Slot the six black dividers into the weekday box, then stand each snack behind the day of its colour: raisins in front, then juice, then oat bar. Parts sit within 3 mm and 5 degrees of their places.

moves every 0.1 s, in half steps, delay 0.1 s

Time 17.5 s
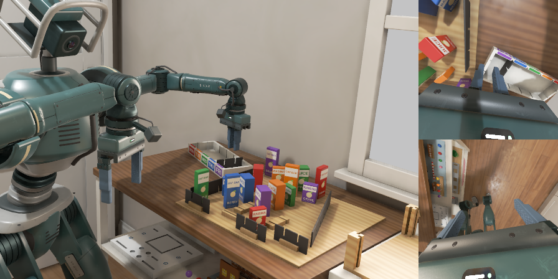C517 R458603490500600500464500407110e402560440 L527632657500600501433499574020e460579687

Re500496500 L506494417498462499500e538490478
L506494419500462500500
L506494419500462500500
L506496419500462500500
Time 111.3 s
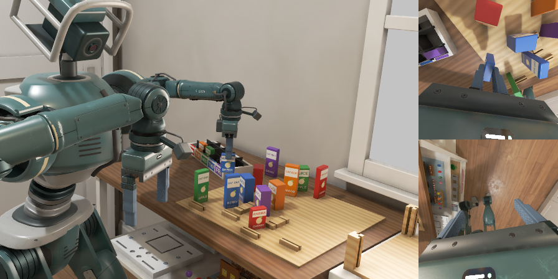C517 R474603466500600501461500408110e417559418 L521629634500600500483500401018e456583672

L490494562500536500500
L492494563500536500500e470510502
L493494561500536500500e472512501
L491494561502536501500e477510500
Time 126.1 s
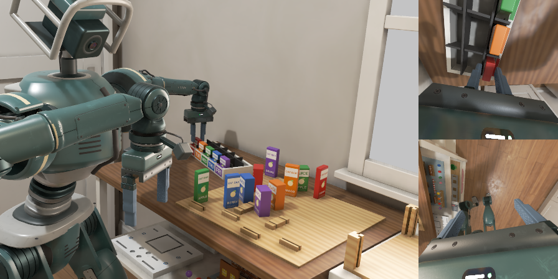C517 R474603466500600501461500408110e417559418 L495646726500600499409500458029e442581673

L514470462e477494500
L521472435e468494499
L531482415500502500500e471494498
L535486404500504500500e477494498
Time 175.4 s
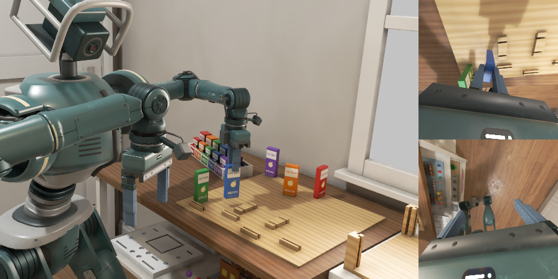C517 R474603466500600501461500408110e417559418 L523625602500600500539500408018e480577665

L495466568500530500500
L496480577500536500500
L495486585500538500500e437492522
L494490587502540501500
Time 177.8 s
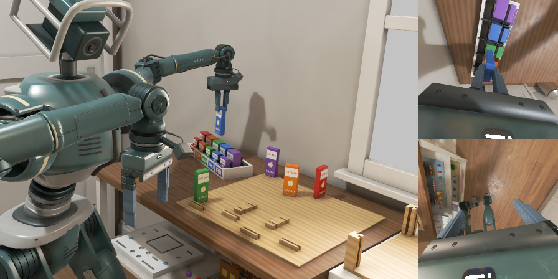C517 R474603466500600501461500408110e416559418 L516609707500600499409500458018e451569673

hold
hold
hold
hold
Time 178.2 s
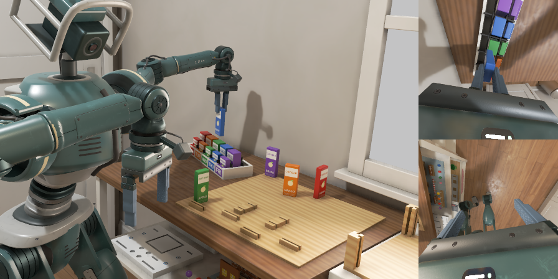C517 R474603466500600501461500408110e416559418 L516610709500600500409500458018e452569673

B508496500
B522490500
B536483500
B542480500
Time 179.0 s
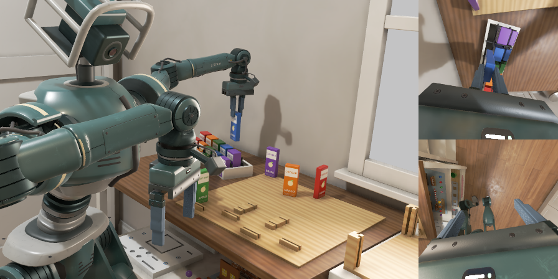C517 R489603449500600501461501408110e431559401 L531610692500600500409500458018e466569656

L494500504
hold
hold
hold
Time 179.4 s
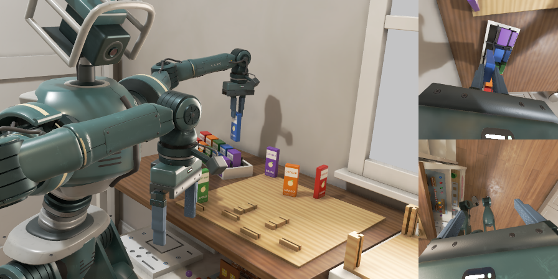C517 R489603450500600500461500408110e431559401 L530610692500600500409500458018e466569656

hold
L500522500
L501544498
L501552498
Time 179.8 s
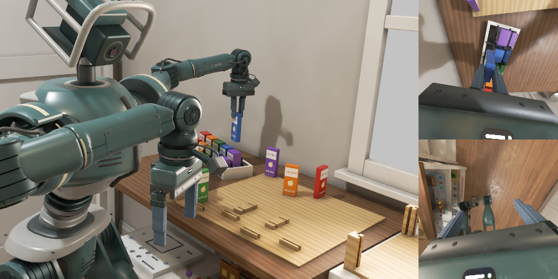C517 R489603449500600501461500408110e431559401 L531613692500600500409500458018e465569656

L500546500
L500528500
L500510500
hold
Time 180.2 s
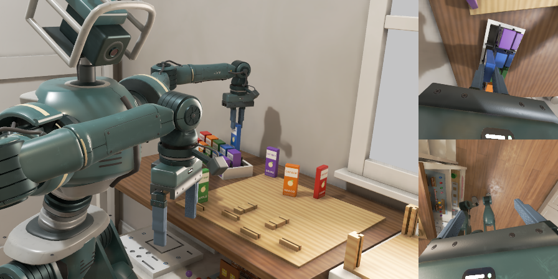C517 R489603449500600500461500408110e431559401 L531621692500600500409500458018e465570656

hold
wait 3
L501520498
L501540498
L500552500
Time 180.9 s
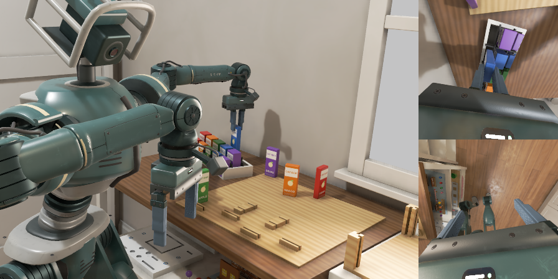C517 R489603449500600501461500408110e431559401 L531624691500600500409500458018e465570656

L500554500
L500546500e504512501
L501532498e502510501
L500516500e500506500
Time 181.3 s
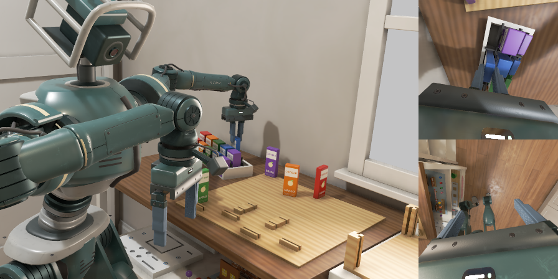C517 R489603449500600501461500408110e431559401 L531635691500600500409500458018e465572656

hold
hold
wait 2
L500500500500500500511
hold
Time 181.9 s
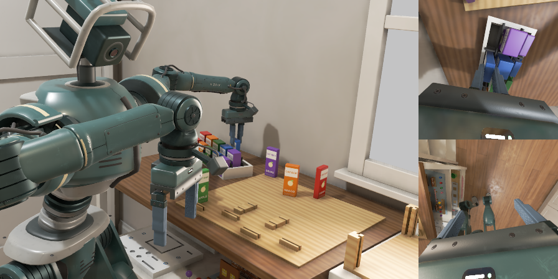C517 R489603449500600500461500408110e431559401 L531636691500600500409500458018e465573656

hold
hold
hold
hold
L503476499
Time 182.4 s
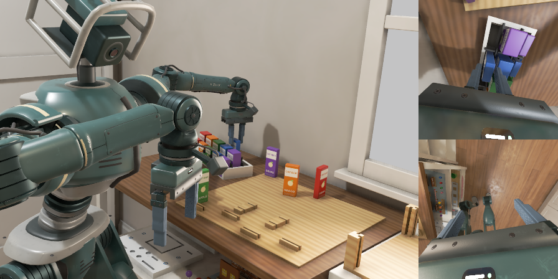C517 R489603449500600500461500408110e431559401 L531636691500600500409500458029e465573656

L506454494500500500505
L521444484500498500500
L535446474500494500500
L552460463500482500500
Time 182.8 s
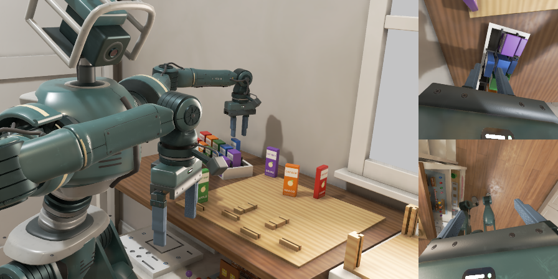C517 R489603449500600500461500408110e431559401 L534627689500600500410500457034e466571656

L561478454500472500500
L570494449500468500500
L577502445500468500500
L578506443500468500500
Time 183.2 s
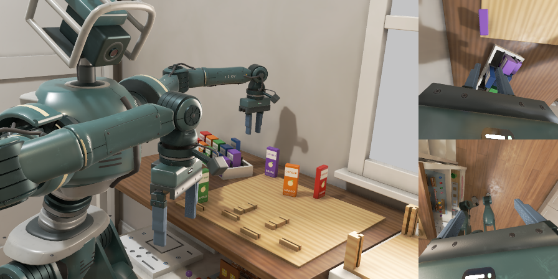C517 R489603449500600500461500408110e431559401 L549623678500600500422500438034e479572654

L573506445500470500500
L558506457500478500500
L541504470500488500500
L520502486500494500500
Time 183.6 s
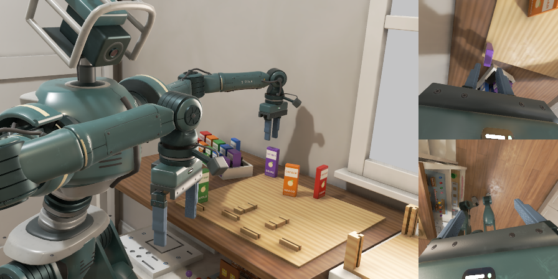C517 R489603449500600500461500408110e431559401 L562624668500600500433500426034e490575650

L506500496
hold
hold
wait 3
L502524501500498500500
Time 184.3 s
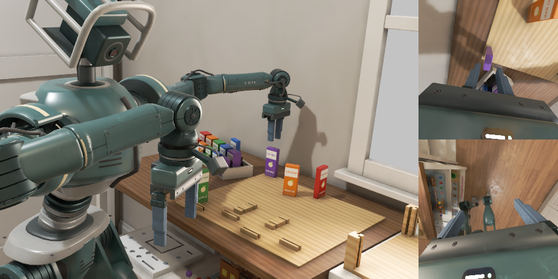C517 R489603449500600500461500408110e431559401 L563624668500600500434500425034e491576650

L502548501500494500500
L502556501
L500548500
L500528500
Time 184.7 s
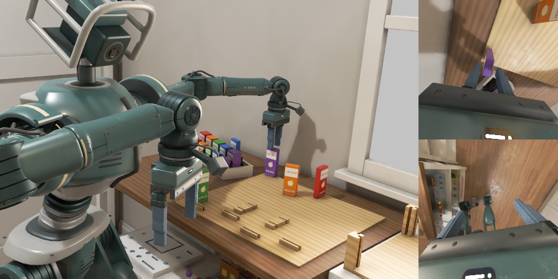C517 R489603449500600500461500408110e431559401 L563632668500600500436500423034e491576650

L500510500
hold
L500500500500500500482
hold
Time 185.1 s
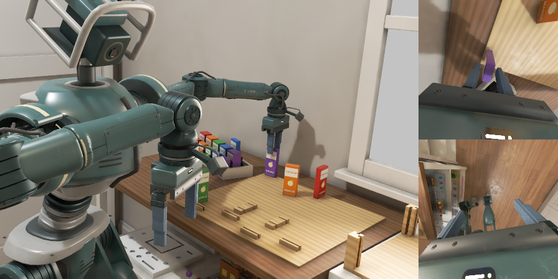C517 R489603449500600501461500408110e431559401 L563635668500600500436500423034e491576650

hold
hold
hold
hold
L496476501
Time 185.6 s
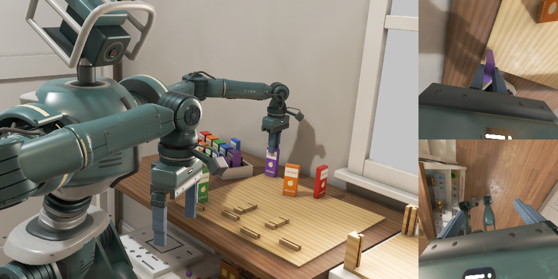C517 R489603449500600500461500408110e431559401 L563635668500600500436500423018e491576650

L490452503
L478442509500502500500
L466446513500508500500
L458460517500518500500e462492516
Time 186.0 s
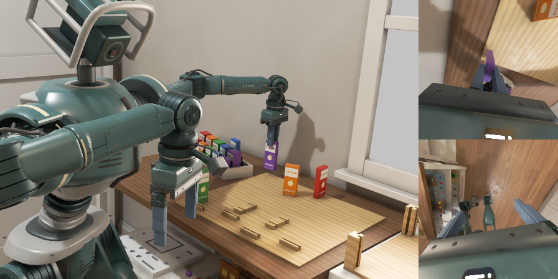C517 R489603449500600501461500408110e431559401 L560626669500600500435500424018e486574652

L456474516500528500500e457498514
L452488517500534500500e455490513
L446494521500534500500e448488513
L441496523500532500500
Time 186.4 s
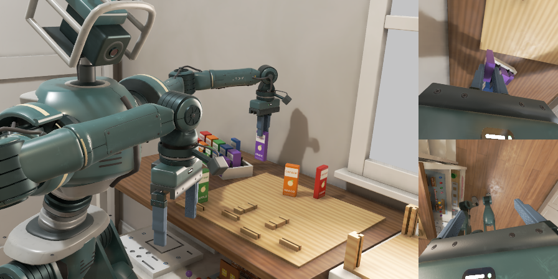C517 R489603449500600500461500408110e431559401 L551621672500600500423500437018e479573654

L443500522500530500500
L453502517499524502500
L466502513499516502500
L481502506
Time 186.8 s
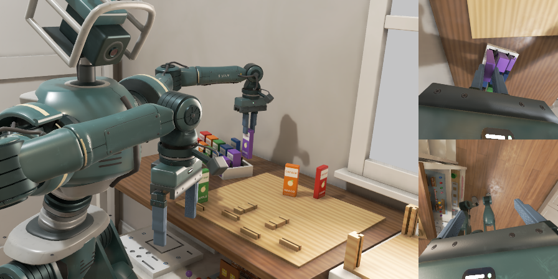C517 R489603449500600500461500408110e431559401 L540621677500600500411500455018e468571656

L493500502500502500500
hold
hold
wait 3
L500520500
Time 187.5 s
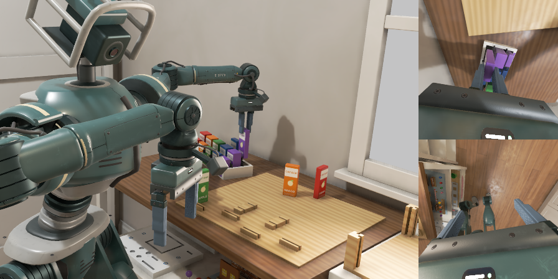C517 R489603449500600500461500408110e431559401 L537621677500600500409500458018e466570656

L500540500
L500552500
L500554500
L501546498
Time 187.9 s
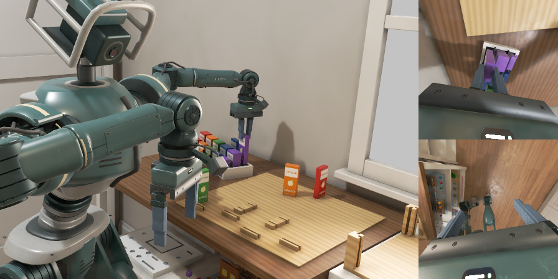C517 R489603449500600500461500408110e431559401 L537630677500600500409500458018e466571656

L500532500e502508501
L500516500e502508501
Le500502500
hold
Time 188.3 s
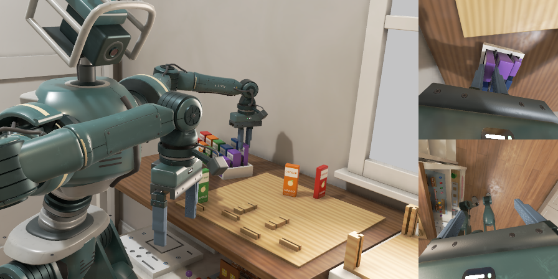C517 R489603449500600500461500408110e431559401 L537636677500600500409500458018e466572656

hold
L500500500500500500511
hold
hold
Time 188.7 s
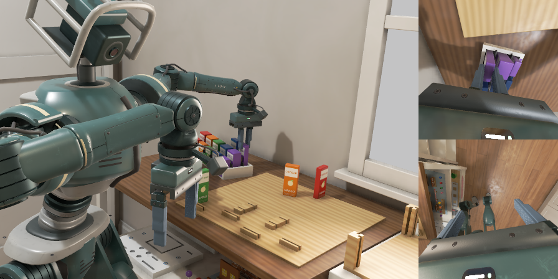C517 R489603449500600500461500408110e431559401 L537636677500600500409500458019e466572656

hold
hold
hold
hold
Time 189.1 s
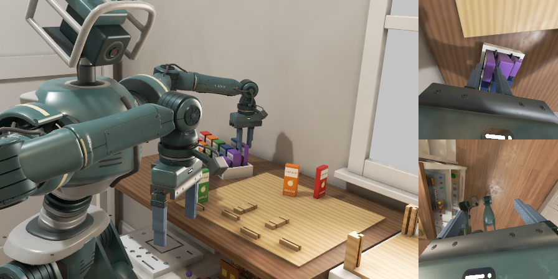C517 R489603449500600500461500408110e431559401 L537636677500600500409500458029e466572656

hold
L500474500
L503448497500502500506
L519444482500506500500
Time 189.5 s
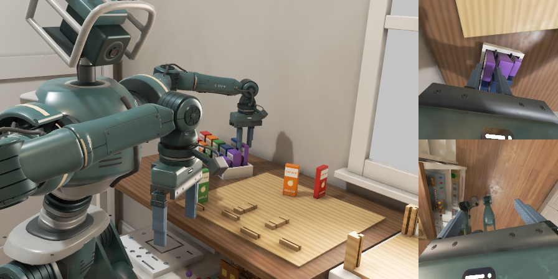C517 R489603449500600500461500408110e431559401 L538632677500600500409500458030e466571656

L538456465500514500500
L553476453500524500500
L559492449500532500500
L560498445500536500500
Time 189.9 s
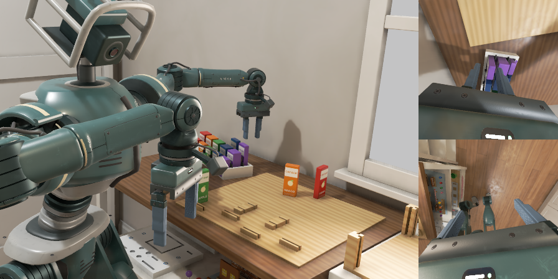C517 R489603449500600500461500408110e431559401 L546624670500600500404500471035e474571655

L560500445500538500500
L560500447500538500500
L560500447500536500500
L560500445500536500500
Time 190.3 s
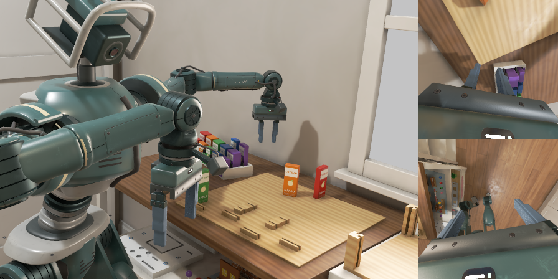C517 R489603449500600500461500408110e431559401 L559624658500600500400500498035e486574652

L561500448500536500500
L561498448500538500500
L560498445500536500500
L560500445501536498500
